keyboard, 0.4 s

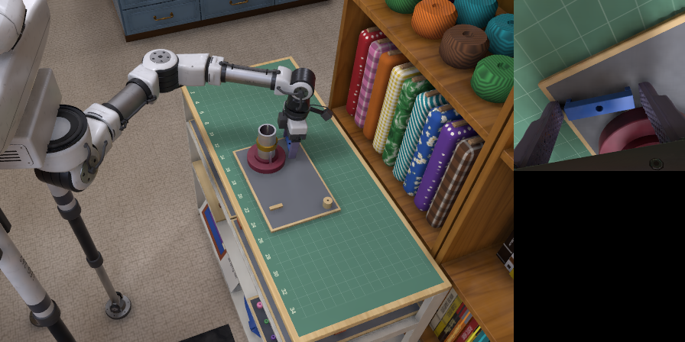R 102 1068 1022, -9 100 0, 14 1 -99, 75. Camera 1093, 0 76 65, 100 -1 0

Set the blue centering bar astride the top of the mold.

> x24
